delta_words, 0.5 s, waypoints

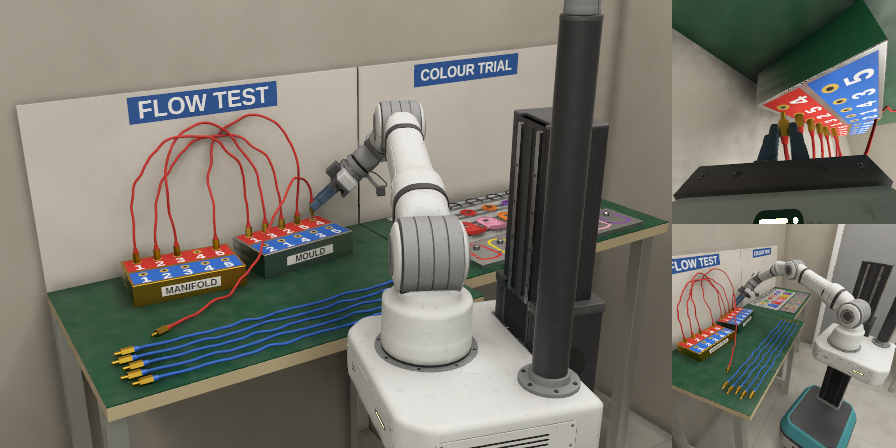R -64 630 1830, -74 67 -1, 1 0 -100, 14. Base. Camera 1532, -1 35 94, 100 2 0

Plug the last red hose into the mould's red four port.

R right 2 down 7 near 1 tipleft 1 close 14 B500500500
